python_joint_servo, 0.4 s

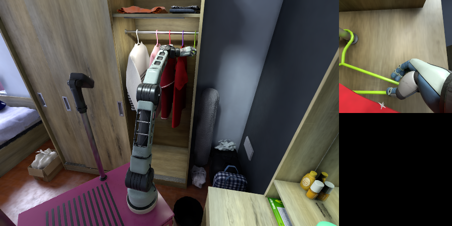R joints -41 21 3 53 -84 70 114, 906 266 1371, 88 2 -47, 33 -74 58, 24, tips 13 21 105, 20 58 105, 5 57 105, -8 34 56, -18 33 50. Camera 54 -645 1588, 50 70 -51, 82 -57 1
arm.servo_j([-0.708, 0.371, 0.054, 0.928, -1.459, 1.218, 1.997])
arm.gripper.move(0.024)
arm.move_thumb(0.013, 0.021, 0.105)
arm.move_index(0.020, 0.058, 0.105)
arm.move_middle(0.005, 0.057, 0.105)
arm.move_ring(-0.008, 0.034, 0.056)
arm.move_little(-0.018, 0.033, 0.050)

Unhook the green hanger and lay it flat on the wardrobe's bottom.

arm.servo_j([-0.706, 0.373, 0.053, 0.934, -1.460, 1.215, 2.005])
arm.gripper.move(0.014)
arm.move_thumb(0.013, 0.026, 0.105)
arm.move_index(0.020, 0.053, 0.105)
arm.move_middle(0.005, 0.053, 0.105)
arm.move_little(-0.017, 0.033, 0.050)
